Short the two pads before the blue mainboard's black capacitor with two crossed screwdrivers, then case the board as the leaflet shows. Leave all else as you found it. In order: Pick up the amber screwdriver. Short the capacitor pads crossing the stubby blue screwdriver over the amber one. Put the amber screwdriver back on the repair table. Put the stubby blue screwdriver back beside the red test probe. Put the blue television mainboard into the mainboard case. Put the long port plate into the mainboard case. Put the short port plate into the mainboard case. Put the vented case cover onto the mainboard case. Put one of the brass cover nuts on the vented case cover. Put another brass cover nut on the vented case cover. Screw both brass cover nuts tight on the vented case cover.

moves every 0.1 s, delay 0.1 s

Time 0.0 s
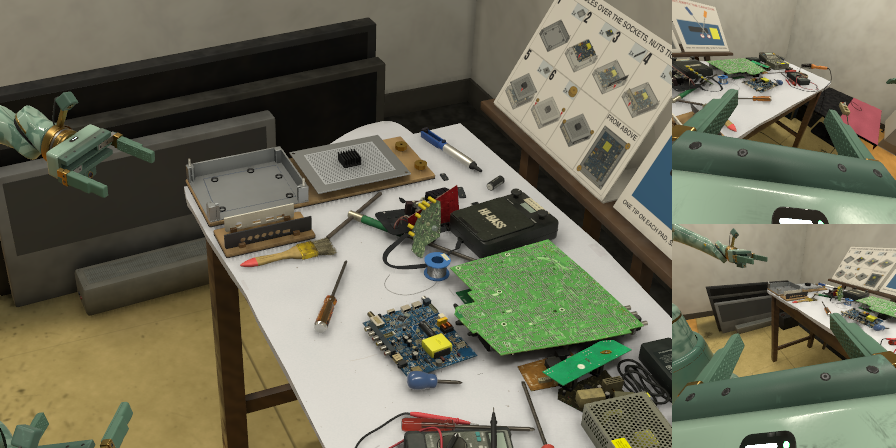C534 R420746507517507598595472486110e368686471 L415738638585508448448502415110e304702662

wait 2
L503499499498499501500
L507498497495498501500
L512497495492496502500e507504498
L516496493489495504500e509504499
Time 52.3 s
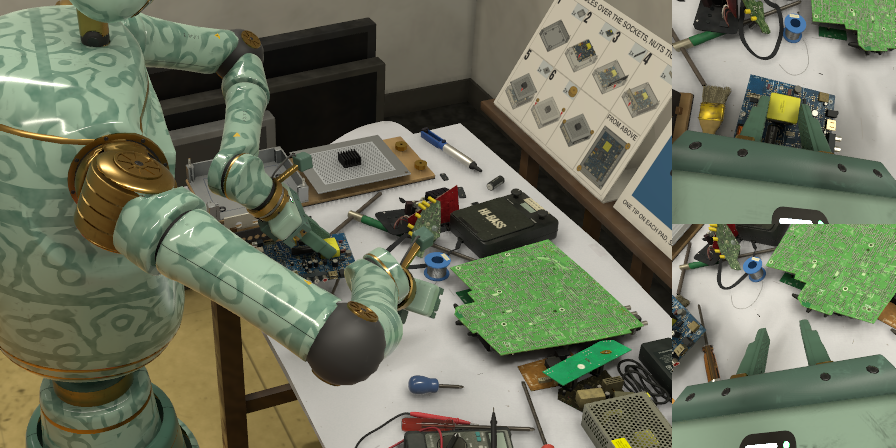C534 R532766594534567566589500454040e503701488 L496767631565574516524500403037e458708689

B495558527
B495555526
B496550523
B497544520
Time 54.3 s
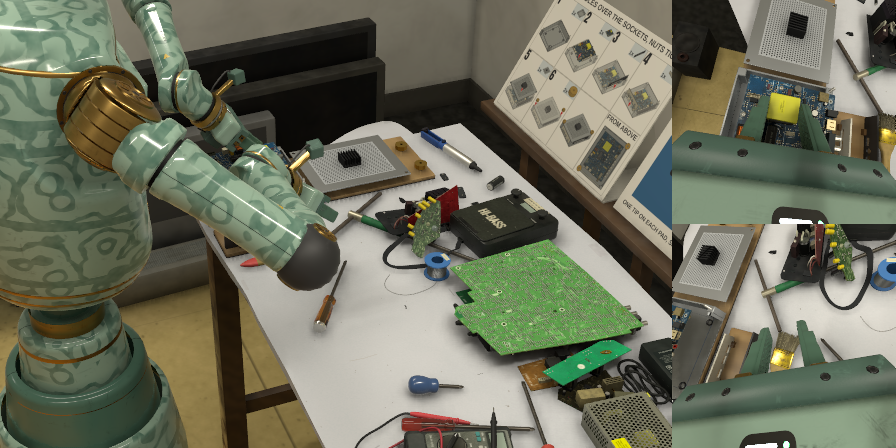C534 R494769656549570551571502430033e490721557 L465769709563574525537501407037e402696752

R470504511499519501500 L502522502e504510496
R470503511499519501497 L502520500
R469503511498520501500 L500512500
R470504510498519501500
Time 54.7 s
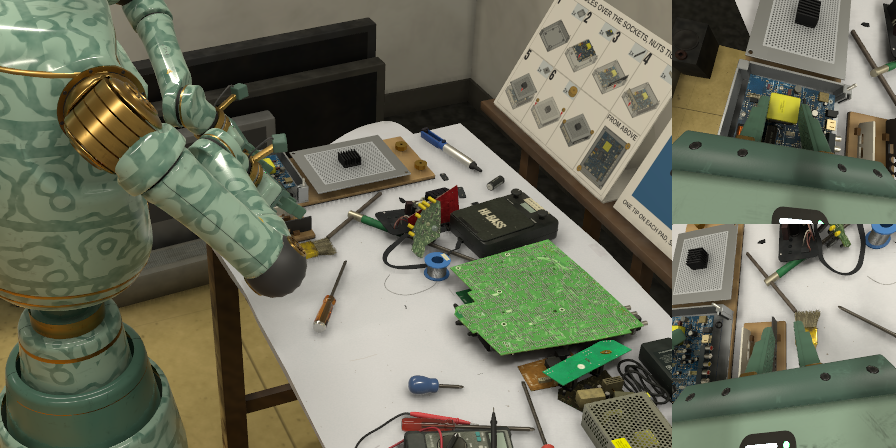C534 R481770661560572534548501413026e478736573 L466778710563574525537501407037e403699751

R480502506499511500500
hold
R499500499500501500500
R500500500
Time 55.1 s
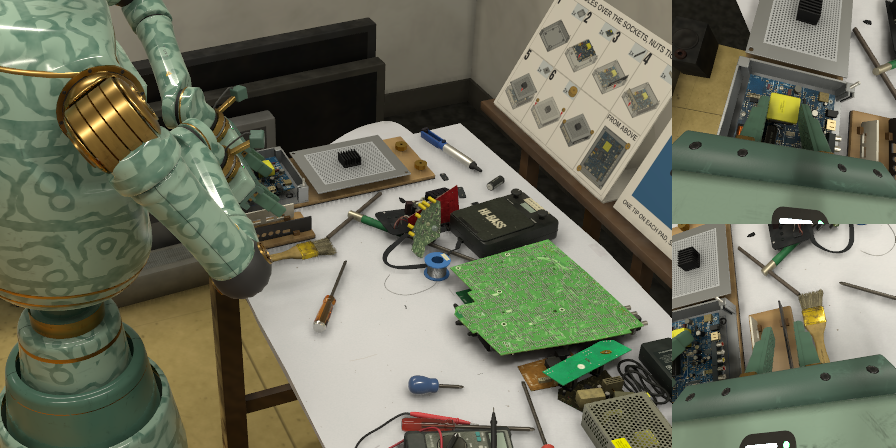C534 R475771663564573525536500407026e465744583 L466779710563574525537501407037e402700751

L500499500
hold
hold
R500515502500499500494 L500503499
R501528504 L500508500499501501500
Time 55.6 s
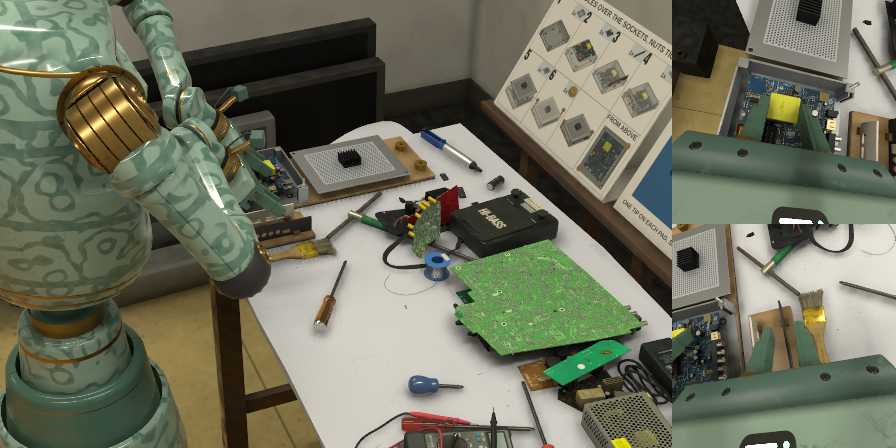C534 R475771663564573524536500407026e465745583 L466779710563574525537501407037e403700751

R501525503500499499500 L500508500
R500515501 L499505499
R499506500 L499502499
hold
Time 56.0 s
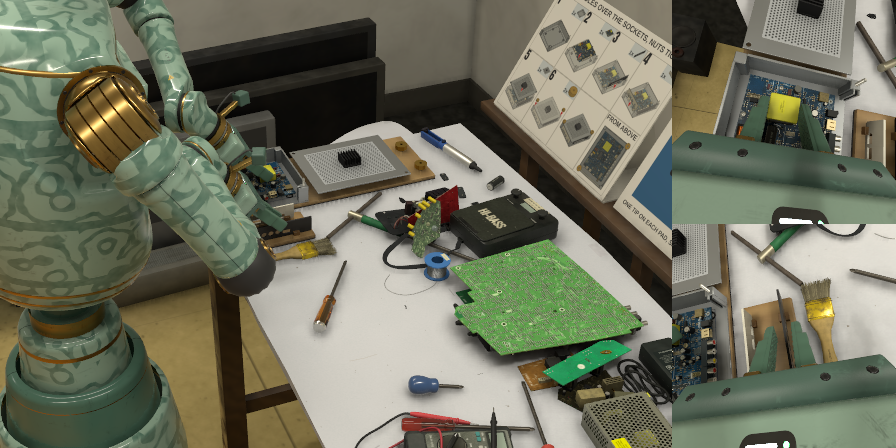C534 R475780664564573525537500407020e467744583 L466782710562574524536500407037e403701750

R500500500
hold
R500499499499500500480
hold
hold
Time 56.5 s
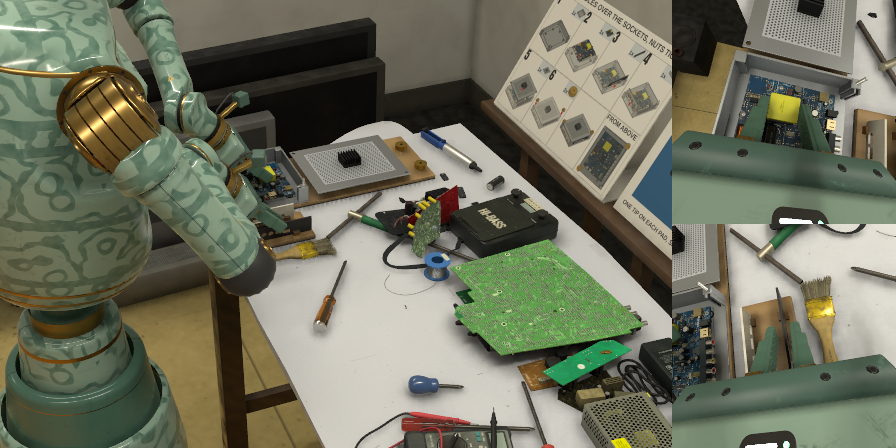C534 R475781664564573525537499407003e467744583 L466782710562574524536500407037e403701750

hold
R500500500
hold
hold
L500500500500500500511
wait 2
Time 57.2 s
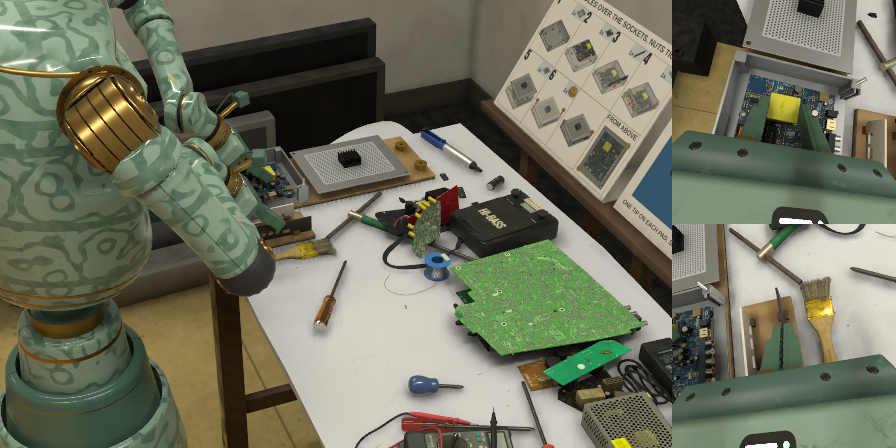C534 R475781664564573525537499407002e466744583 L466782710562574524536500407047e403701750

hold
L500496500
L501479501
R500496500 L505462503500501499500
R499479501 L519466512500504498500
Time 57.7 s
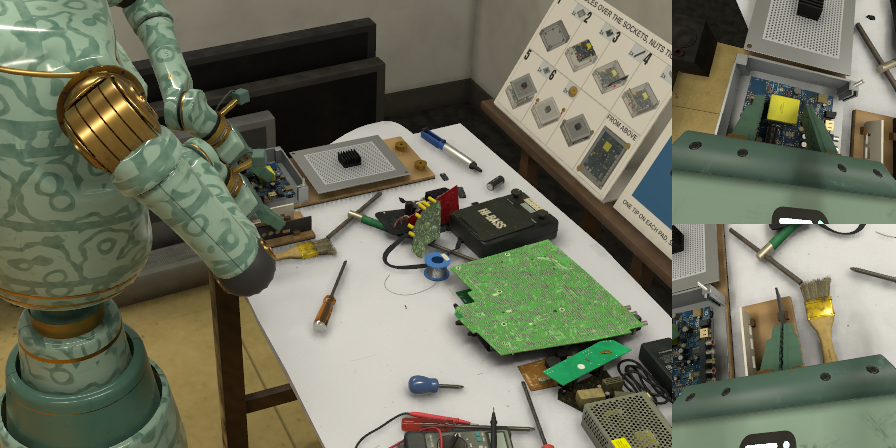C534 R475781664564573525537499407002e466744583 L466779711562574524536500407048e402699751

R498463504 L535480521501507498500
R495468519 L543490526501508497500e507480502
R492482536 L544493527501508496503e509484500
R489491546 L543494528501508496500e510488498
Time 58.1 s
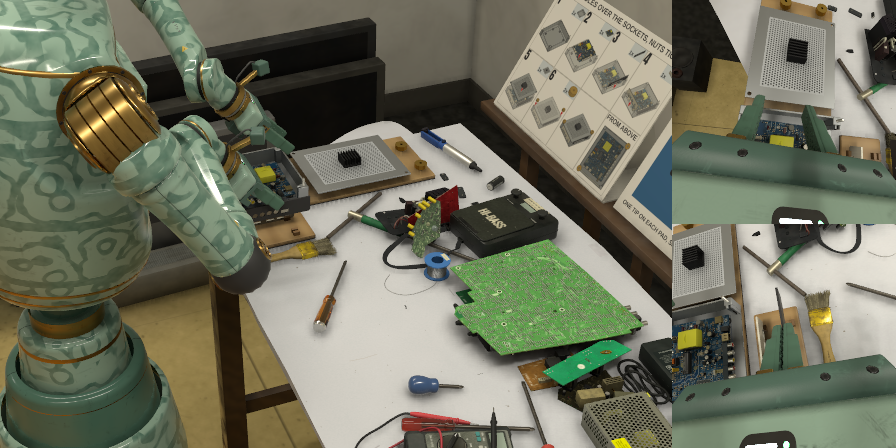C534 R474770667563573525537500407002e464744587 L479769718566572519528500404048e402690754

R488496546500499500500 L543495527500509496500
R491504535 L544495526500509496500
R494510522 L541495525501508497500
R497508510 L526496516501505498500
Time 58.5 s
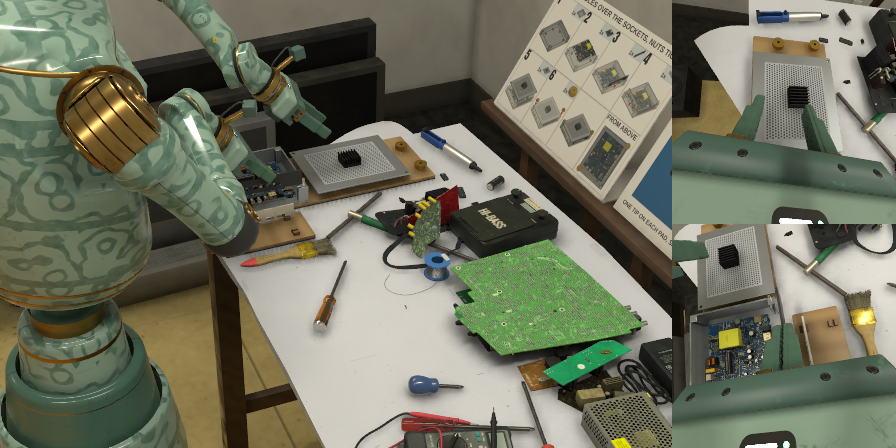C534 R470768685564573524537498407002e459740605 L498767730572568511516499401048e408686752

R499503503
hold
hold
hold
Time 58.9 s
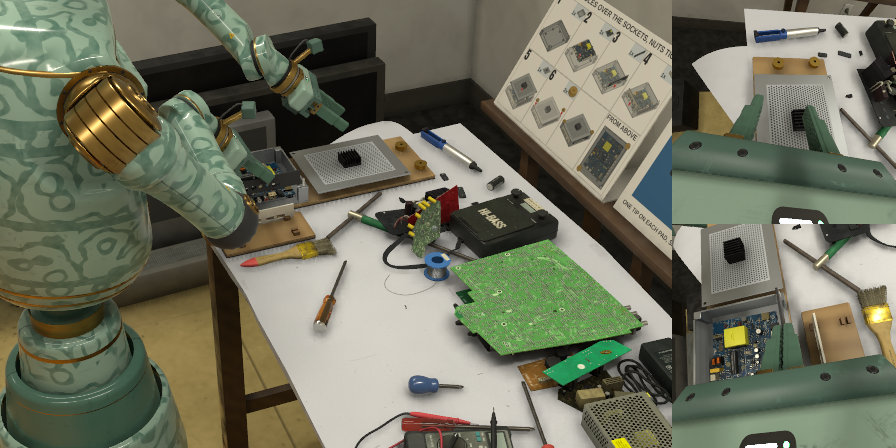C534 R470771688563573525537499407002e459739607 L504766734574567509511500401051e411685751

hold
hold
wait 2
R499502499500500499500
R499504498
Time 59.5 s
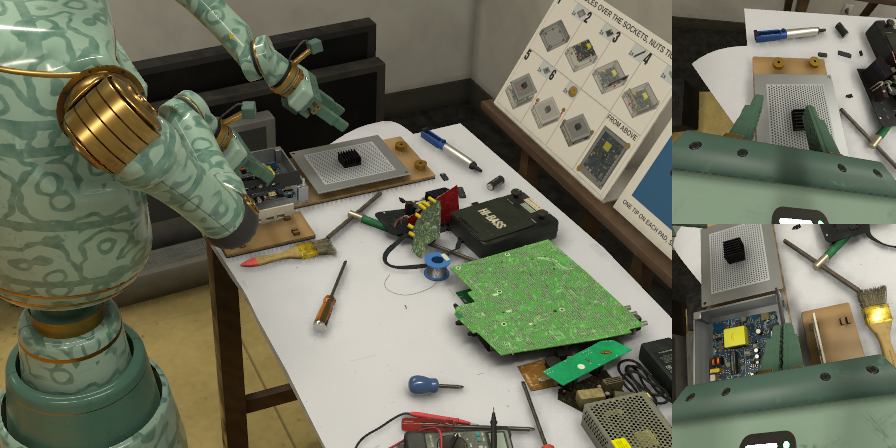C534 R470771688563573525537499407002e459739607 L504766734574567509512500401051e411685751

R499506498
R500507499
R500509500
R500512500 L500499500
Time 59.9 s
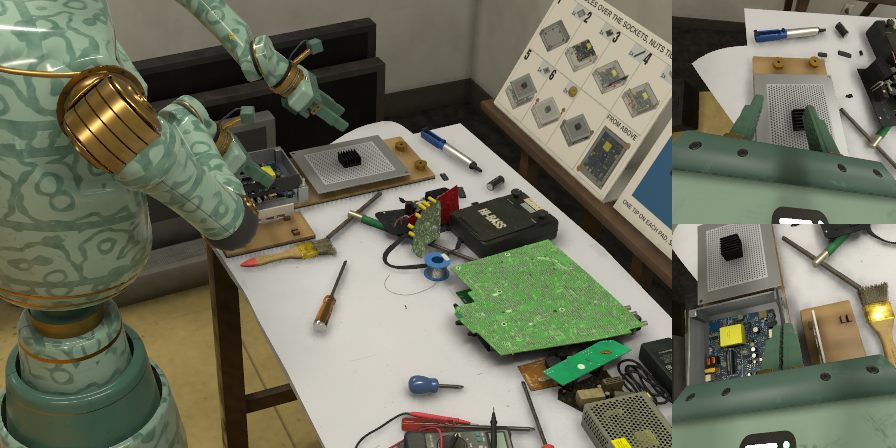C534 R469773688564573525537499407002e459739606 L504766734574567509512500401051e411685751

R500513499
R500512499
R500509499e504498501
R500506499
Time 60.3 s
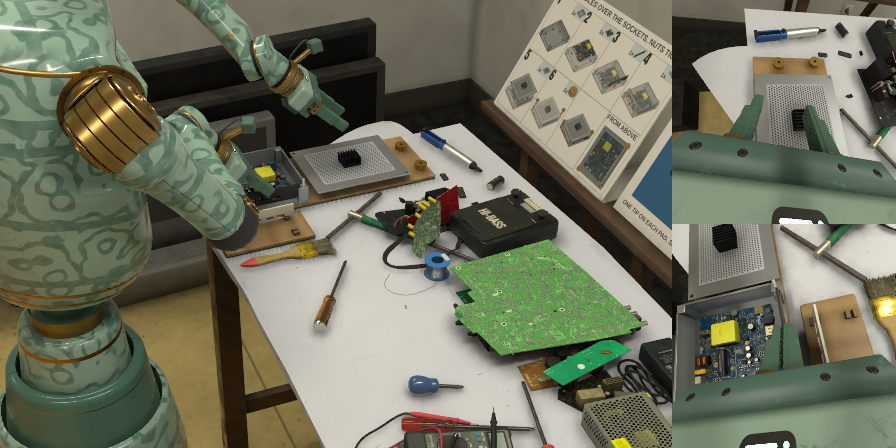C534 R469778688564573525537499407002e459739606 L504766734574567509512500401051e411685751

hold
R499501499
hold
hold
R500500499500499500518
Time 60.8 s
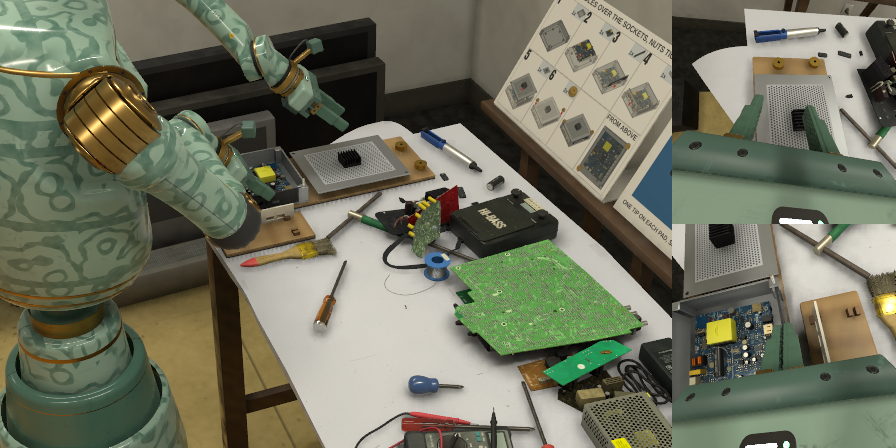C534 R469780688564573525537499407002e460739606 L504766734574567509512500401051e411685751

hold
R500500500500500500500
hold
R499490497
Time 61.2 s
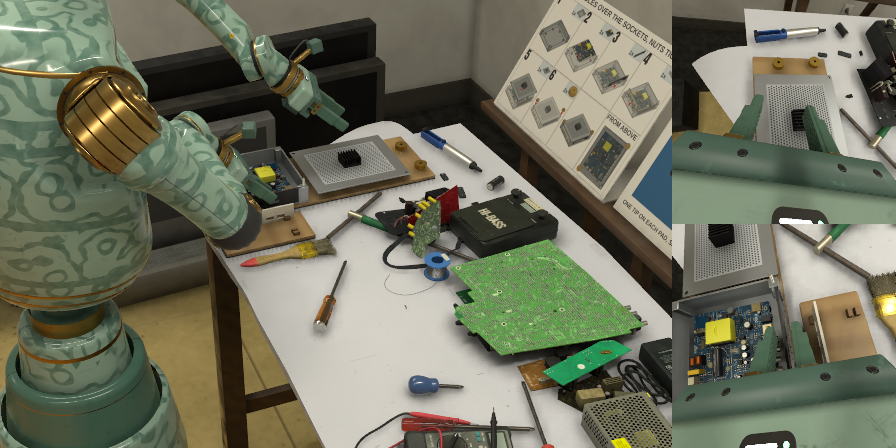C534 R470780688564573525538499407020e460739606 L504766734574567509512500401051e411685751

R498473492
R497470480500500501504
R496482465501501501500
R497495465
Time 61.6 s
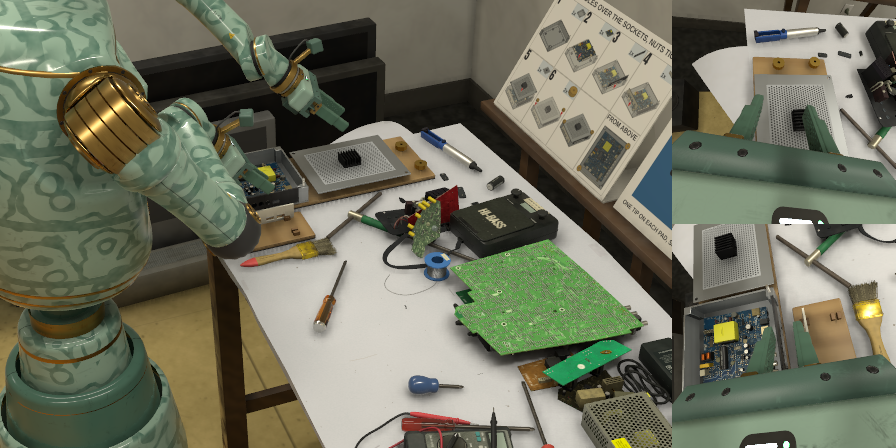C534 R469771682563573526538500407024e460741603 L504766734574567509512500401051e411685751

R499499480
hold
hold
hold
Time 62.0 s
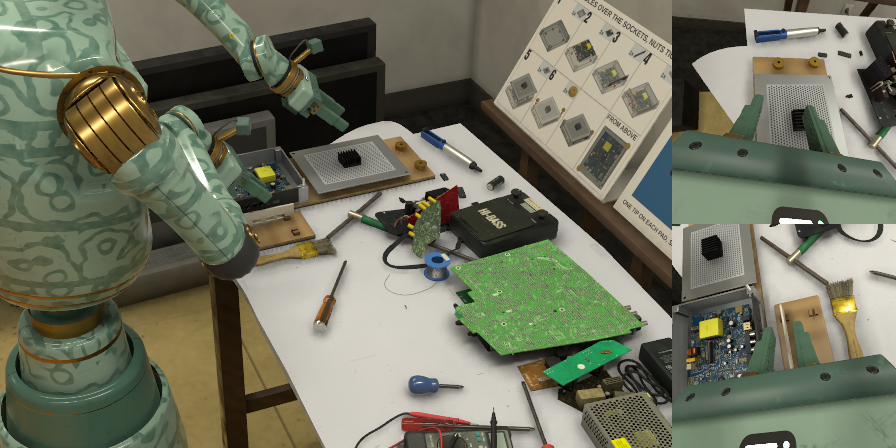C534 R468771674563573526537500407024e460744594 L504766734574567509512500401051e411685751

hold
hold
hold
R499514501500500500496
R499526502
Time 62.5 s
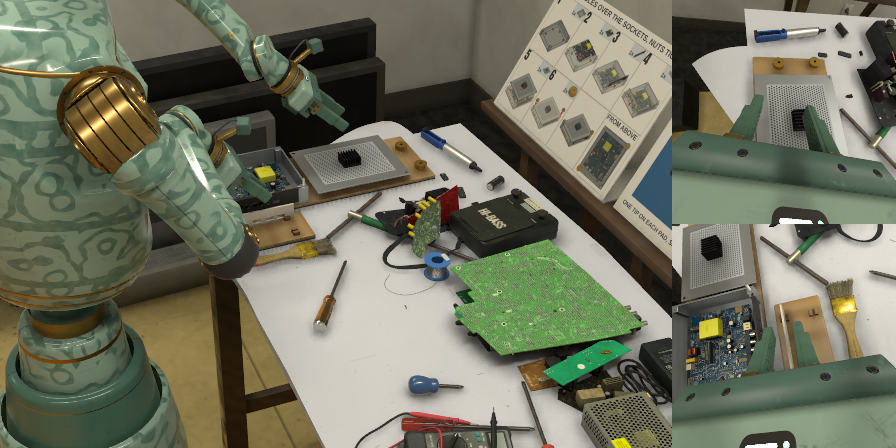C534 R468771674563573525537500407024e460744594 L504766734574567509512500401051e411685751

R500524502
R500515501500500500500
hold
hold
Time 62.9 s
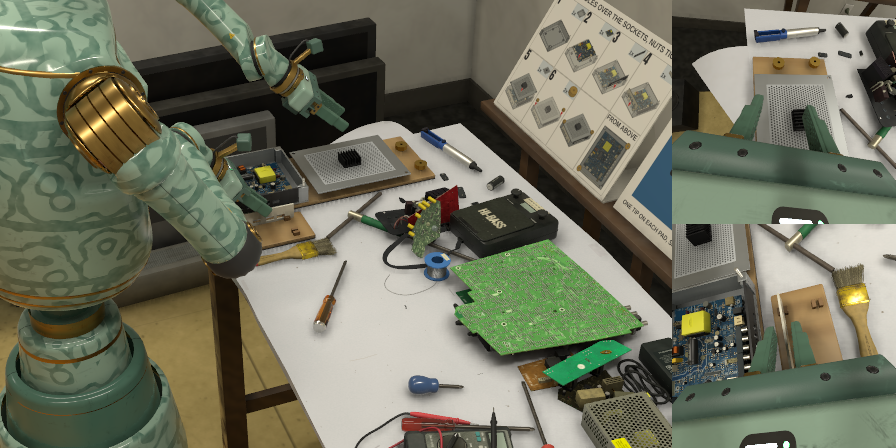C534 R468780675564573525537500407020e461744595 L504766734574567509512500401051e411685751

hold
hold
R500500500500500500480
hold
hold
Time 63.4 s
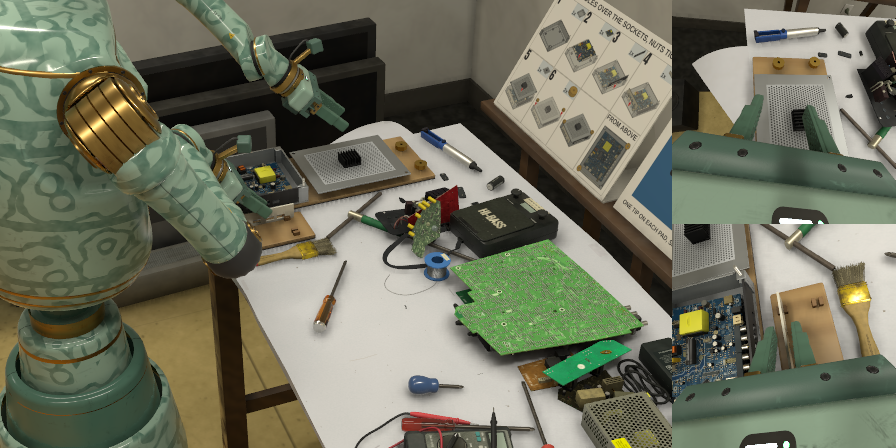C534 R468780675563573525537500407012e461744595 L504766734574567509512500401051e411685751

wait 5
R499499500
hold
hold
hold
R499478500500498500500
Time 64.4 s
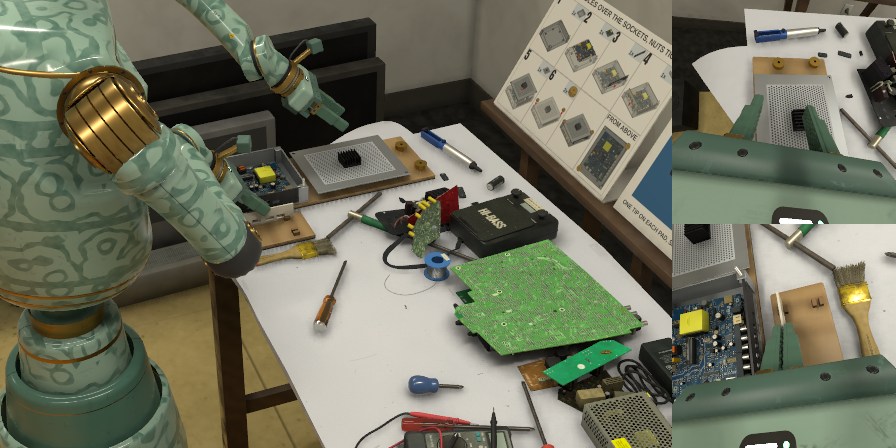C534 R468780675563573525537500407002e461744595 L504766734574567509512500401051e411685751

R497460501500495500500e502499502
R495467504500490500500
R493484506500484499500
R492494507500481500500
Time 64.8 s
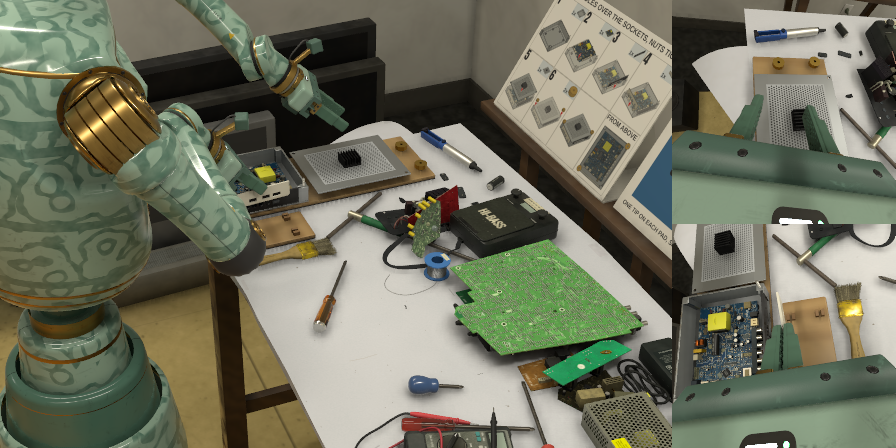C534 R466768677560573532547500412002e462743595 L504766734574567509512500401051e411685751

R492497507500480500500
R491498507500480500500
R491499507500480501500
R490500507500480501500
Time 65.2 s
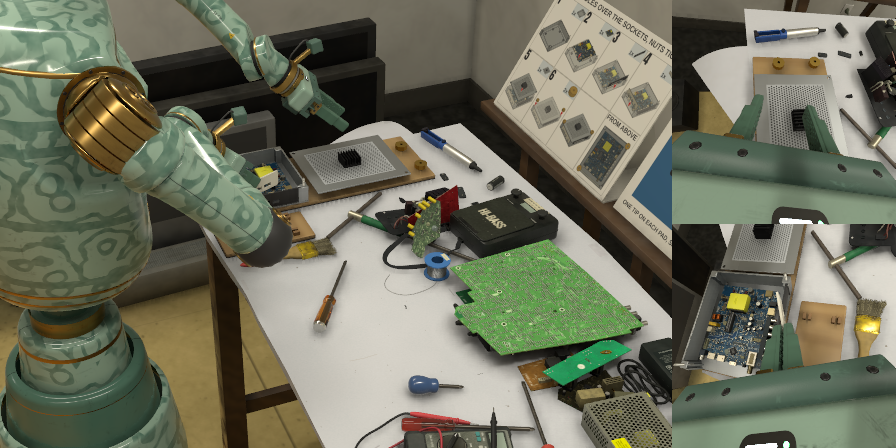C534 R463767680549573548570500429002e473737593 L504766734574567509512500401051e411685751

R489499508500480501500
R489499508500480500500
R488499508500480500500
R487499508500480501500
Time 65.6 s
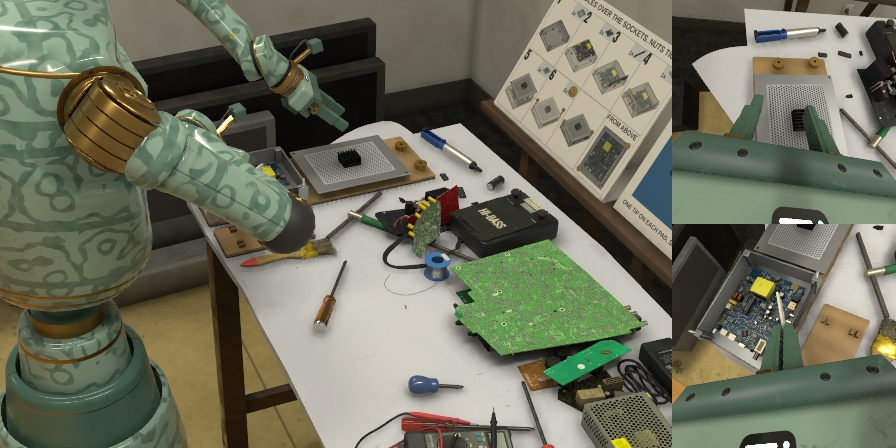C534 R458767683533573560588500452002e481730591 L504766734574567509512500401051e411685751

R485499509500480501500
R483499510500480500500
R482498511500480500500
R481498511500480501500
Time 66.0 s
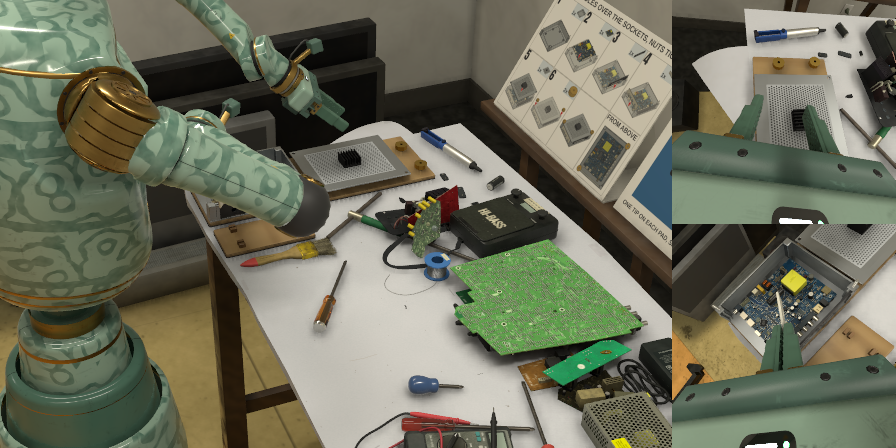C534 R452767687514573567598500479002e487723592 L504766734574567509512500401051e411685751

R480498512501480501500
R478498513501480501500
R478498513500480500500
R477498513500480500500
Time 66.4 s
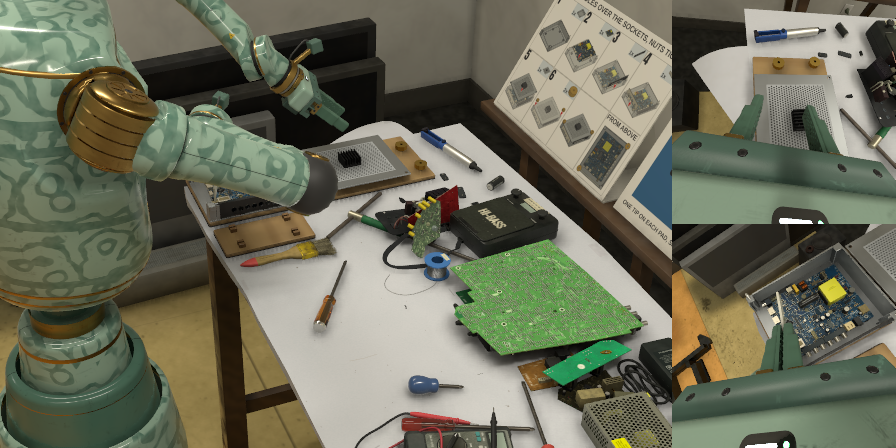C534 R443767693494573569600501508002e490716597 L504766734574567509512500401051e411685751

R479500512500481500500
R482505509500484501500
R487510507500488501500
R493508504500493500500
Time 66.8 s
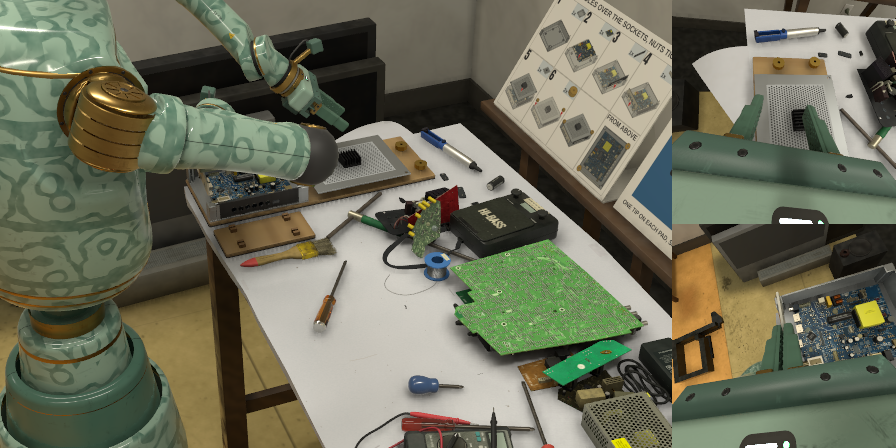C534 R435768697476572565594501533002e490708605 L504766734574567509512500401051e411685751

hold
hold
hold
R500502499
R500505499
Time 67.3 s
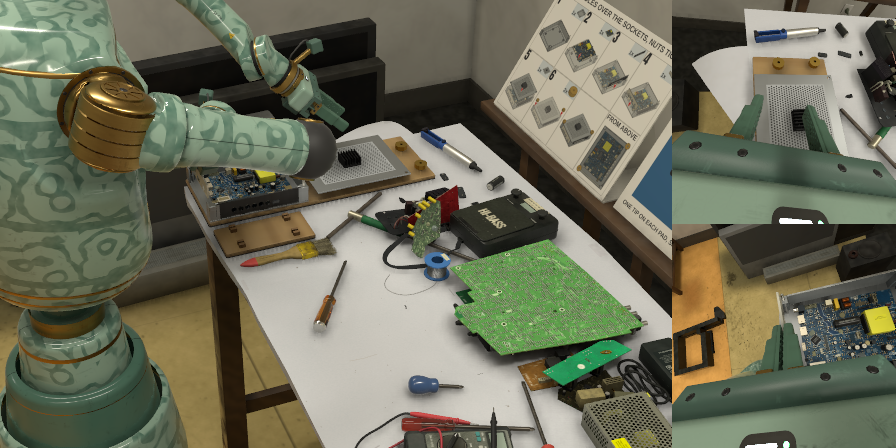C534 R434769698474572564593501537002e490707607 L504766734574567509512500401051e411685751

R500507499501500499500
R499507500
R499509500
R499512500
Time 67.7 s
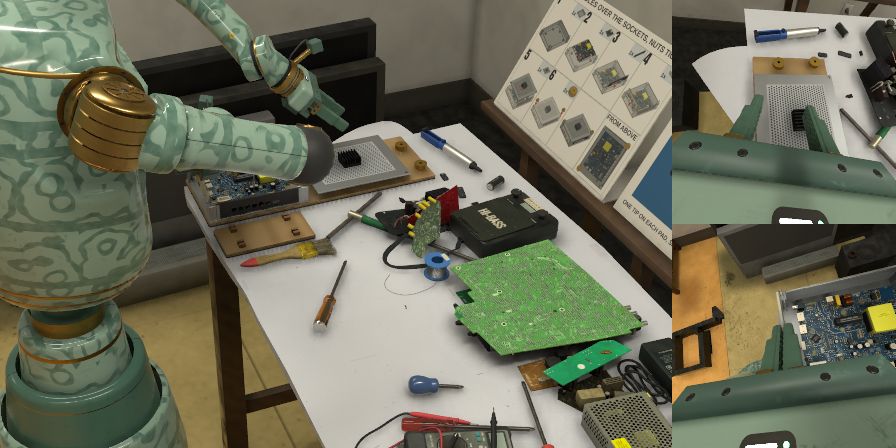C534 R434773698475572565593500537002e489710607 L504766734574567509512500401051e411685751

R499514499
R499514499
R499512499
R499508499
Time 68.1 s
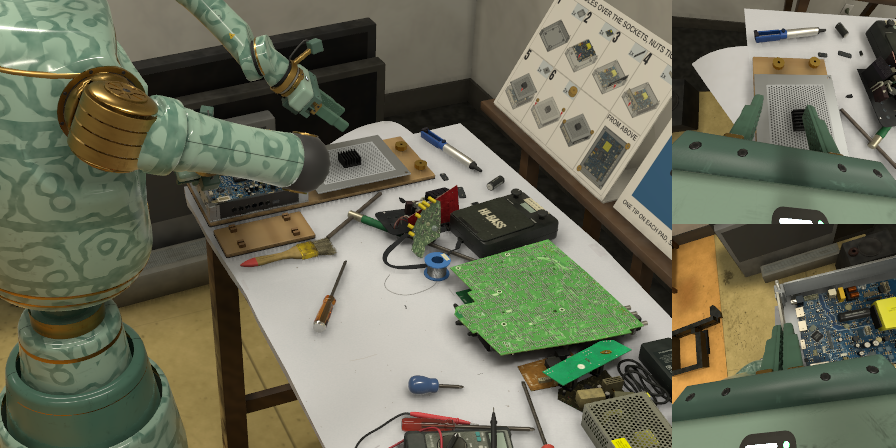C534 R434778698475572565593500537002e487713607 L504766734574567509512500401051e411685751

R499504499
hold
hold
R499502499500500500518
hold
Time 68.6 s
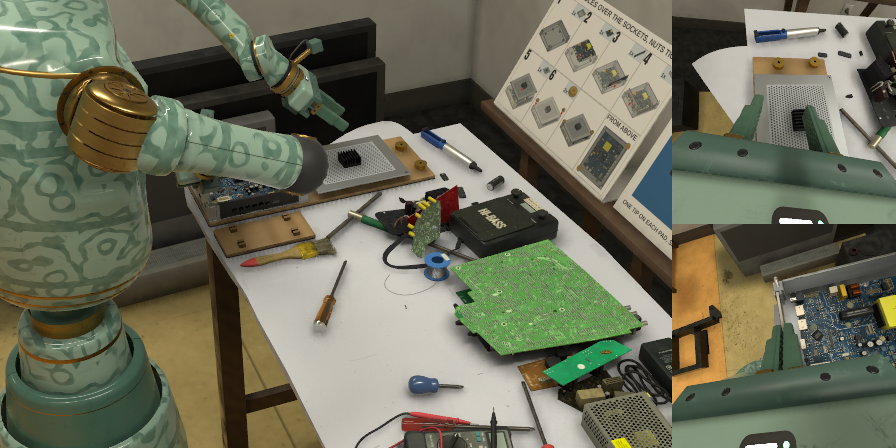C534 R434779698475572565593499537002e486714607 L504766734574567509512500401051e411685751

hold
hold
R502489498 L502504493500496500500
R505470496500501500500e511486495 L506511483500488500500
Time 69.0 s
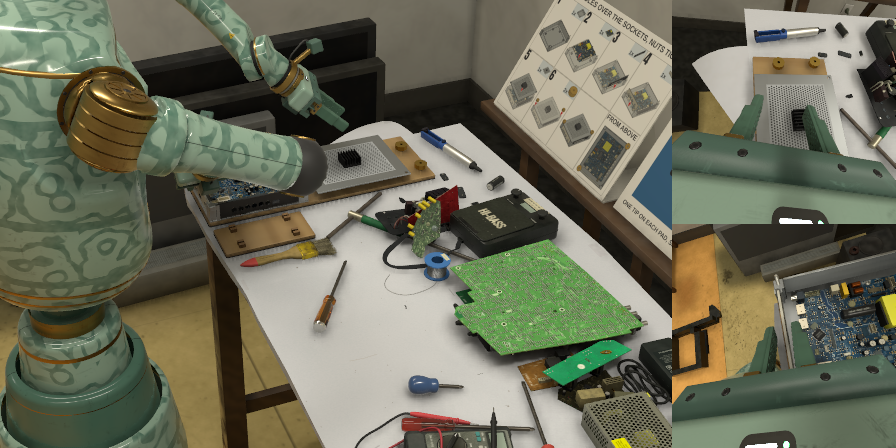C534 R434780698475572564593500537020e486714606 L505766734574567509512500401051e411685751

R513465489500505500505 L508519475500484500497
R525476477500511500500 L508526475500483500500
R534487470501514501503 L505528481500488500500
R538492468501516501500 L502525491500494500500
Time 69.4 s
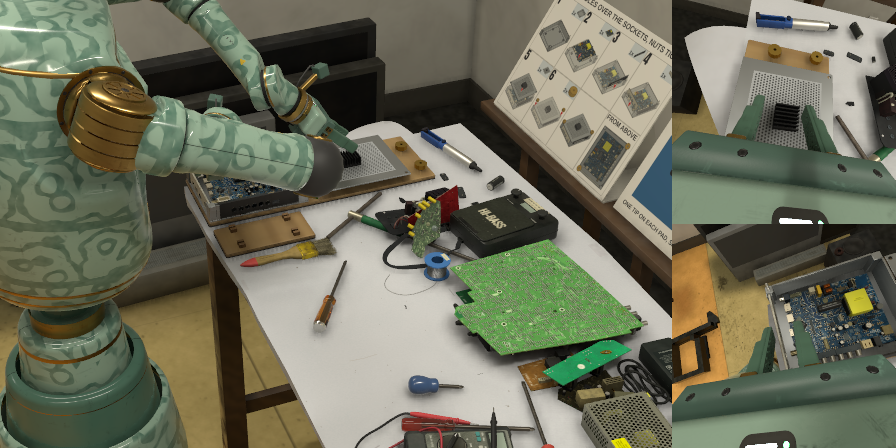C534 R442768691482572567596500527028e492710599 L508776724570567524533500406048e419694744

R538493467501516500504 L500517498
R538494467501516500500
R538493466501516500504 L499501499501500500460
R538494466501516500500e500503454 L499499500501500500460
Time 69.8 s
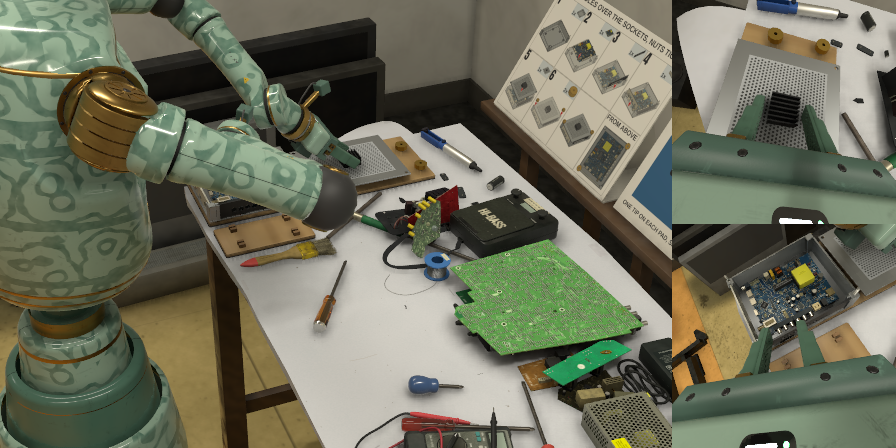C534 R458765677497571571600500504036e497712580 L508781723569567527536500407036e422700741

R539493466501516500504e498502454 L499500500500500500490
R538494466501516500500e498498457 L499500500500500500490
R529495473501513499500 L500500500500500500490
R515497487
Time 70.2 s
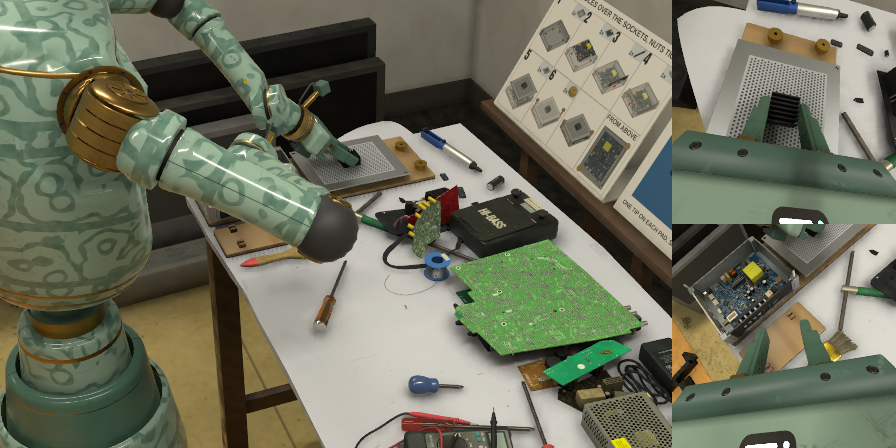C534 R474762663513570570598500481040e497712561 L508781723569567527536500407035e422700740

hold
hold
hold
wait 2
L499477500
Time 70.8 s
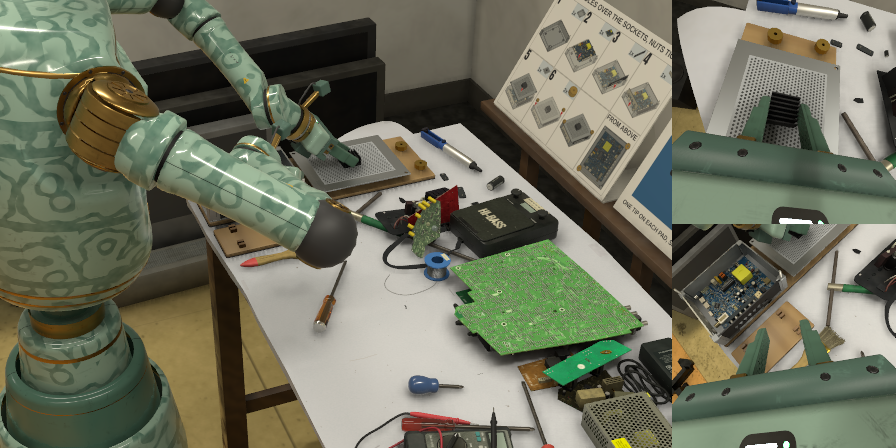C534 R476762661516569570598500478040e496711557 L508781723569567527536500407035e422700740

L495457498e494471514
L480460491e487474516
L461478484
L452490481
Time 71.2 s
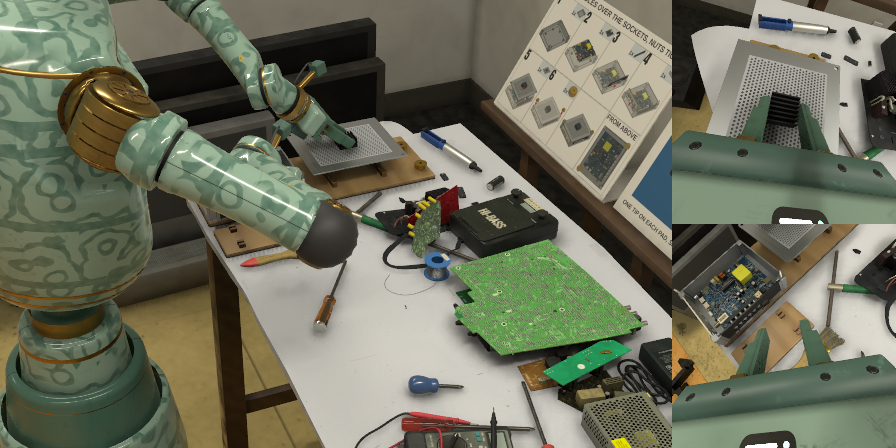C534 R476762661516569570598500478040e496711557 L504770722569567527536500407035e419692745

L449496479
L449499479
L448499479
L448499479e480512505
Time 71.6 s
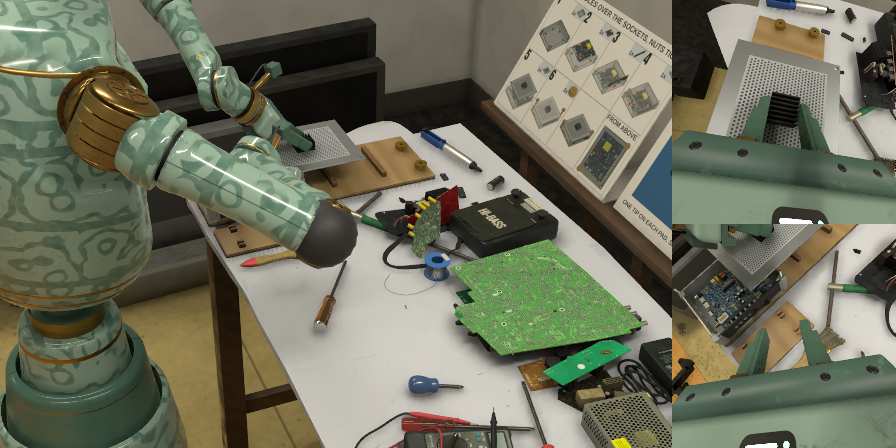C534 R476762661516570570598500478040e496711557 L483767714569567527536500407035e408695750

L449500479e483513502
L458504482
L469506487
L483505493
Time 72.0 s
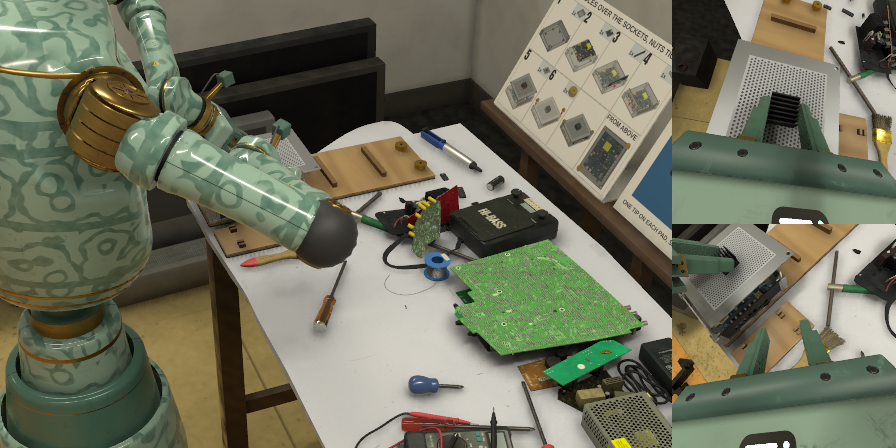C534 R476762661516569570598500478040e496711557 L462768705569567527536500407035e400700752

L494502497
hold
hold
L499501500
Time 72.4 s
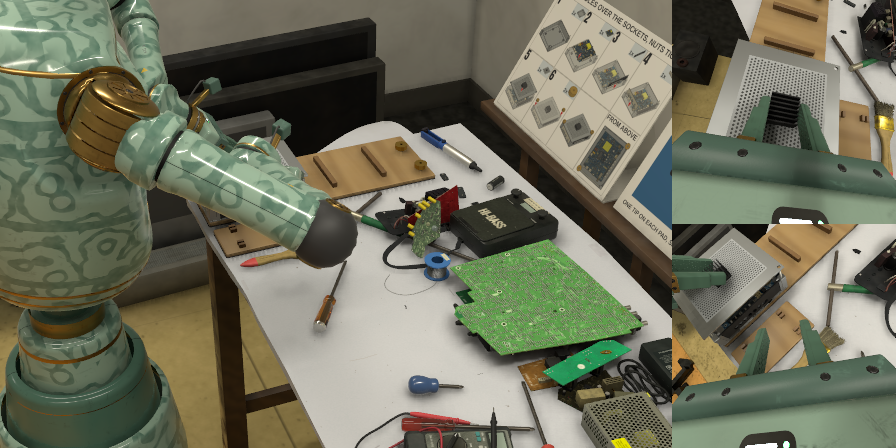C534 R476762661516570570598500478040e496711557 L458770704569567527536500407035e398703751

L499503499500499499500
L499505499
L500506500
L500507500
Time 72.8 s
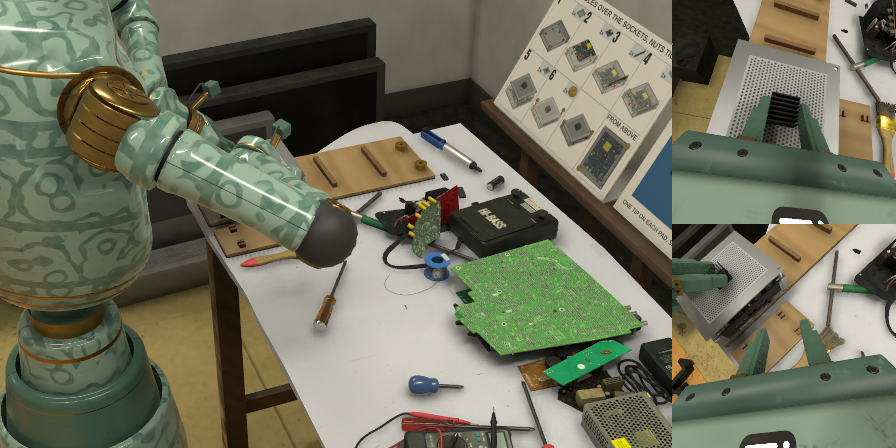C534 R476762661516570570598500478040e496711557 L458771703569567527537499407035e398704751

L499508499
L499508499
L499506500
hold
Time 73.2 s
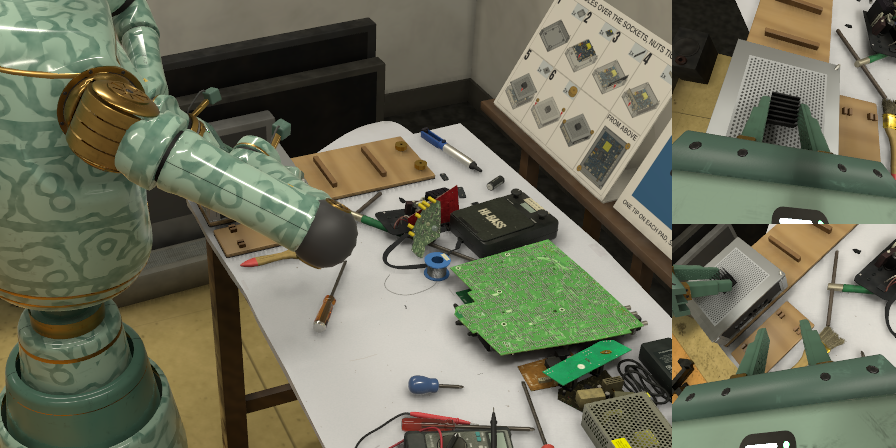C534 R476762661516570570598500478040e496711557 L458775703569567527537499407035e399706750

hold
hold
L500501500500500500512
hold
hold
